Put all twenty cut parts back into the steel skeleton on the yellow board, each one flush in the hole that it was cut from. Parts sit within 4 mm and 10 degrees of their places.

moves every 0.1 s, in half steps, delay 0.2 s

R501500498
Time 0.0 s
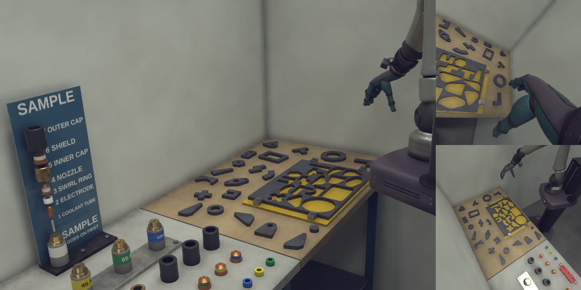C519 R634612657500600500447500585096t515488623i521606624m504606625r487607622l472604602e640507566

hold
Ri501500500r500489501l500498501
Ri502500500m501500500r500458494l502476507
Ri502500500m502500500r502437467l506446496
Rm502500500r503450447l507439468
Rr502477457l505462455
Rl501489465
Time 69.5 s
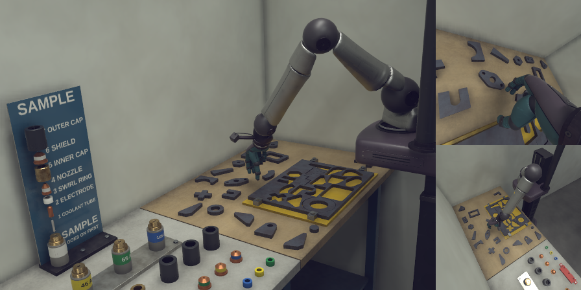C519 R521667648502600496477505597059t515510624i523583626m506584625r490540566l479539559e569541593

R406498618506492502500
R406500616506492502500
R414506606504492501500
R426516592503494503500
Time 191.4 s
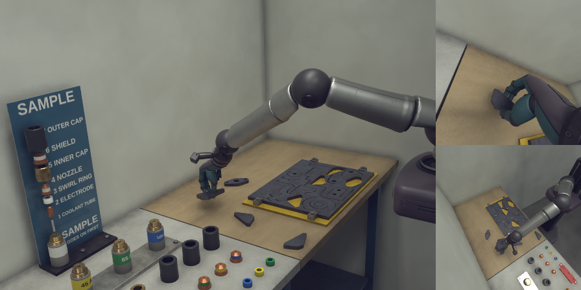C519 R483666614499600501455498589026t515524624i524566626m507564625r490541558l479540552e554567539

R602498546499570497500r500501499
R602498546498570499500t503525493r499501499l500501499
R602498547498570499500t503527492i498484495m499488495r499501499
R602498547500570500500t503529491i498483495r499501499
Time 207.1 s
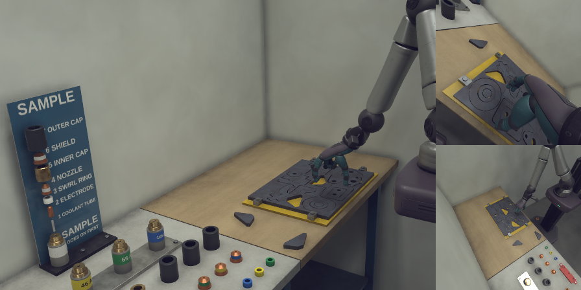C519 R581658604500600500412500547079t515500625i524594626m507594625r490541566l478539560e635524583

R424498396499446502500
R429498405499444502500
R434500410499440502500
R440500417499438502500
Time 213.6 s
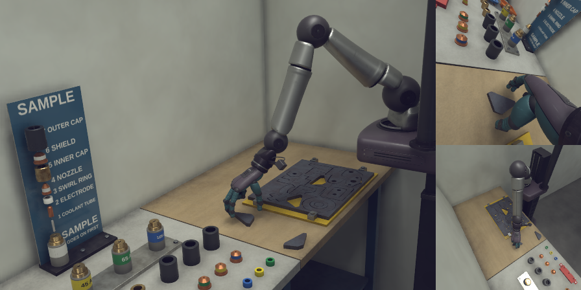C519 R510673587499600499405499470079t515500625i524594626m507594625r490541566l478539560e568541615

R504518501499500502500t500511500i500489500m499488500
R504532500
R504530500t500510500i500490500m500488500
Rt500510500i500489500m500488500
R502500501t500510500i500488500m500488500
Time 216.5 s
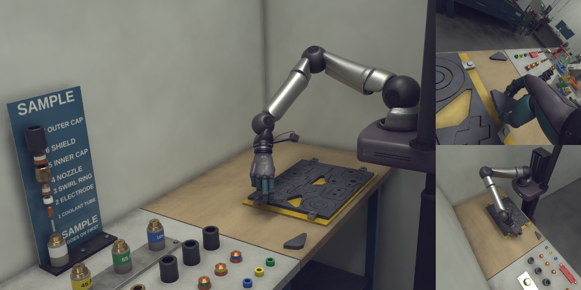C519 R530666597499600500495500400039t515518625i523570626m506572626r490543556l478541551e582574682

R546498520502432501500
R544496519501434498500
R543498521501434498500
R545498522501434498500
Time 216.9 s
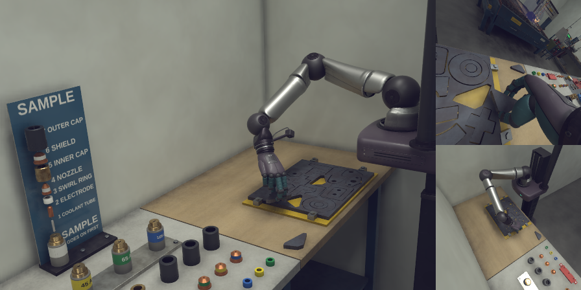C519 R537666600499600500534500406039t515518624i523570626m506572626r490543556l478541551e582580683

R545500522502434501500
R545502522502436501500
R542504520502440501500e484506485
R537514516500450500500
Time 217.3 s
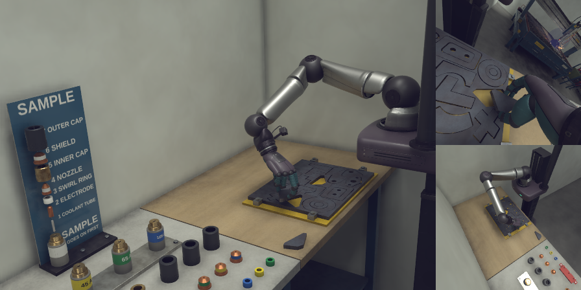C519 R544666604500600500567500426039t515518624i523570626m506572626r490543556l478541551e579581681

R527522513500462500500
R519518507500478500500
hold
hold
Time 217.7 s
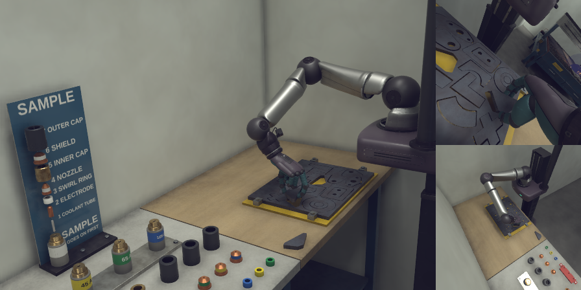C519 R550668607499600500586500448039t515518624i523570626m506572626r490543556l478541551e577583679

R502498501
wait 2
R503504499501498503500
R503510499501494503500
R503512499
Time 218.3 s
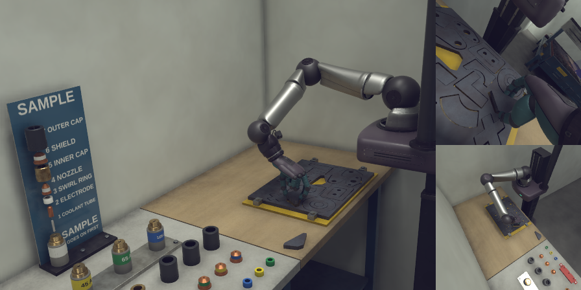C519 R551670607499600500589500454039t515518624i523570626m506572626r490543556l478541551e576583679

R503510499
R502506501
hold
hold
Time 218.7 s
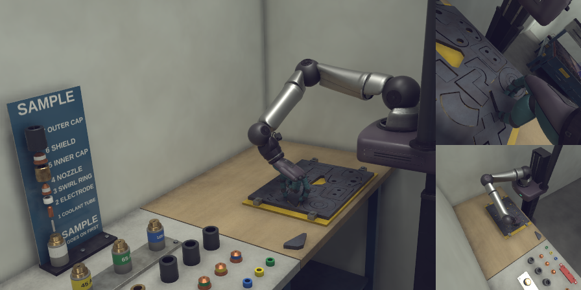C519 R551672607499600501590502457039t515518624i523570626m506572626r490543556l478541551e575584678

Rt501521496i499490498m499489497
Rt500507499i500497499m500496499
R502498501t500499500i500501500m500501500
R503496499t500497500i500503500m500503500
R503482493t500496500i500505500m500505500
R501466481t500486500i500518500m500516500r500498503l500499504
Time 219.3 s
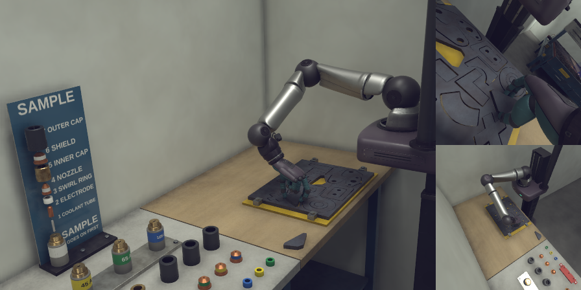C519 R551672607499600500590501457040t515517625i524570626m506573626r490543556l478541551e575584678

R496462449500506500500i500519500m500517500r500497504l500499503
R492468414500512500500i500513499m500512499r500498506l501498505
R489482378500518500500l501500503e450508440
R489492361500522500500i500501500l500500503
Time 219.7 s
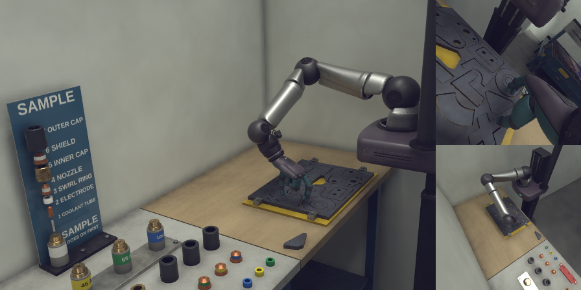C519 R551668604499600500590502456067t515505625i524587626m506587626r490541559l478540553e574582676

R488496352498526499500r500500502l500500503
R487498349498526499500t500501500r500500502l500500502
R487498349498526499500r500500502
R487500349498526499500r500500502l501500501e454518403
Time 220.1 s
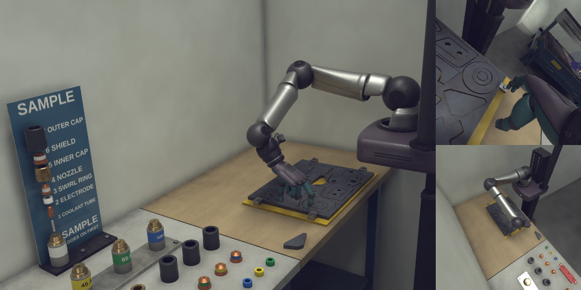C519 R548666582499600501584501446075t515502625i524591625m506591625r490540563l478540557e565583664

R488508363496526499500
R491518383496526499500
R494528421498520499500l500499501
R498536454498516499500
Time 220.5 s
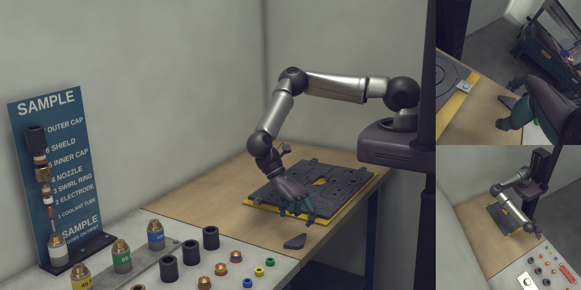C519 R545667557500600500575500433074t515502625i524591626m506591625r490540565l479540559e556586648

R500528483
hold
hold
hold
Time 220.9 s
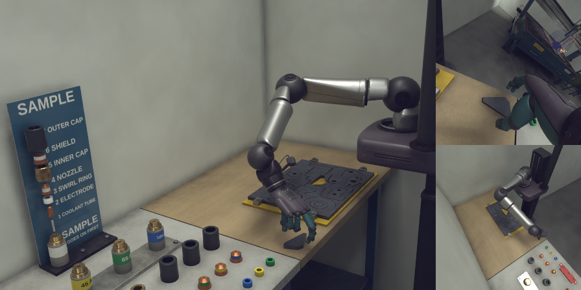C519 R544671546501600500568499427074t515502625i524591626m506592625r490540566l478539560e554589641

R502520501499500502500t500505500i500495500m500494500
R502536501t500511500i500489500m500488500
R504534501t500511500i500489500m500488500
R504514501t500510500i500489500m500488500
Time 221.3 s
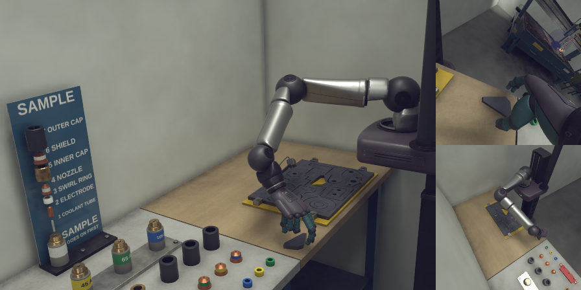C519 R544673546501600499567499426074t515502625i524591626m506591625r490540566l478539560e554590641

R504500500t500510500i500488500m500488500
Rt500509500i500488500m500488500
Rt500510500i500494500m500501500
Rt500499500i500499500m500499500
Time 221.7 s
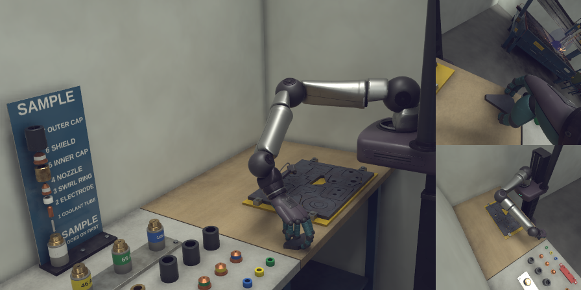C519 R544677546501600499567499426044t515517625i524575626m506575625r490540566l478539560e554592640

Rt501512497i499495498m500493497r500500499l501501498
R502496501t502522494i498488496m499485495r500500497l501500497
R504480501t502524493i499488496l501500497
R506458507t502525493i499488497m500486496r500500497l501500497
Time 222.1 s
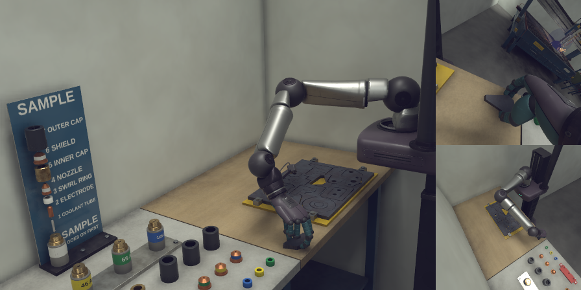C519 R544677546501600499567499426037t515520625i524570626m506573626r490540566l479539560e554592640

R514440531500498500500t502528492i499487497m500484495r500500497e512468537
R523434562500496500500t502531490i498485496m500483494l500500498
R538452602502494501500t503534488i497483495m499481493r500500497l500500498
R549472630502494501500l500500498
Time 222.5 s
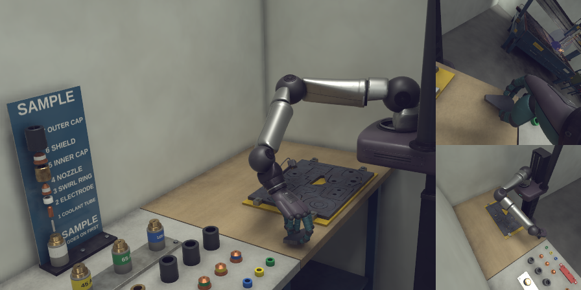C519 R545672547500600499567499426034t515521624i524568625m506571625r490540562l479539556e554589642

R555490647502492501500r500501497l500501498e563478620
R557496653503492499500l500501498
R557498653503490499500t502532489i498484495r500501498
R557498653503490499500t502531490m501482494r500501499l500501499
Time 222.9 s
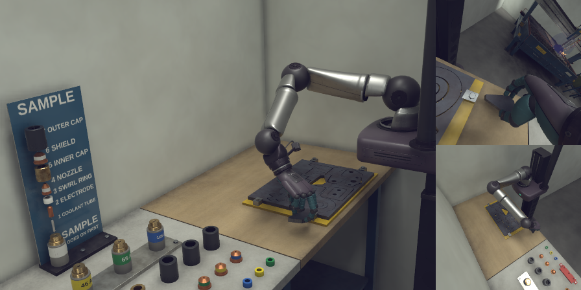C519 R552666567500600499570500428033t516521624i523568625m505571625r490540559l479540553e562582660

R557498653502490501500t501530490i498485496m501483494r500501499l500501499
R557498653502492501500e608480597
R559498655503492499500t501529491i498486496r499501499l500501499
R559498653503492499500t502528491m499484494r499501499
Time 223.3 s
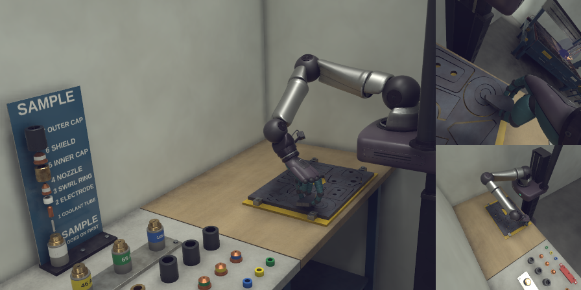C519 R561666593500600500574500432034t515521624i524568625m506571625r490541557l478541552e577579679

R557498654503490499500t502527492i499487496
R556500650502490501500r500501500e622474555
R552502638503492499500e608480541
R544506620503492499500e591484531
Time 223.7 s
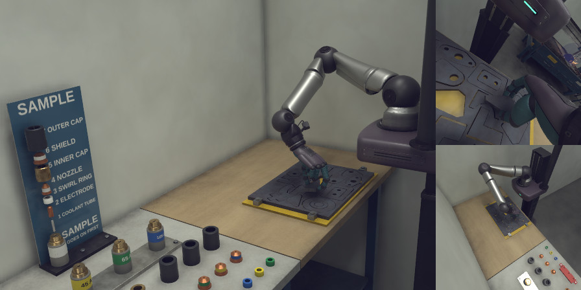C519 R571666619500600501577501436034t514521624i524568625m506571625r490542556l478542551e598575693

R532514585503494499500e557496518
R519522552502494501500
R509520523
hold
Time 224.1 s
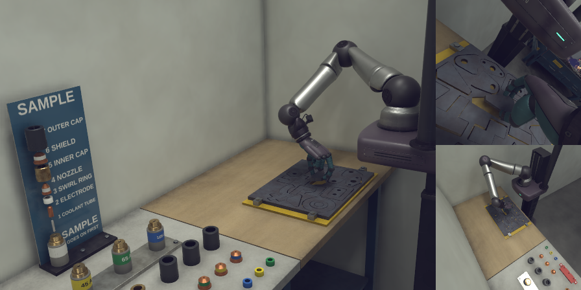C519 R579667640500600501580501440034t514521624i525567625m506571625r490543556l478542551e615572699

hold
hold
hold
hold
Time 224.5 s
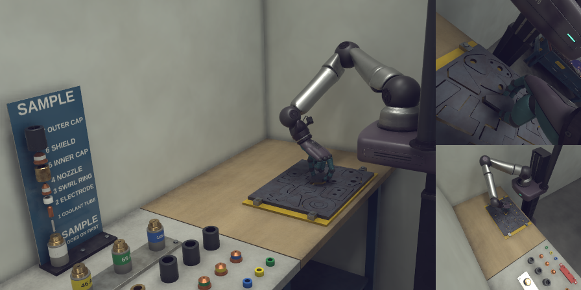C519 R580670643500600502581501441034t514521624i525567625m506571625r490543556l478542551e616573700

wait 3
R501504498502502501500
R501510498503502499500
R501512498
R500510500
hold
